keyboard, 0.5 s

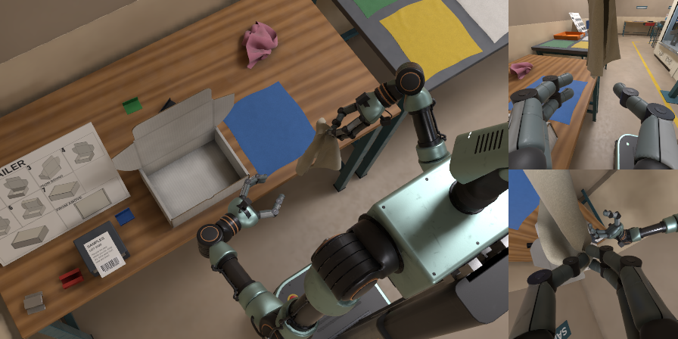R 290 1305 636, -69 63 -34, 11 -38 -92, 0, tips 0 -14 143, 12 -2 144, -12 -1 146. L 134 1460 529, 70 18 70, 70 4 -71, 54, tips 0 36 146, 12 -35 147, -12 -35 147. Base. Camera 2476, 6 93 37, 100 -6 0

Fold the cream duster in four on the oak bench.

L> d50 f8 w21 q8 j4
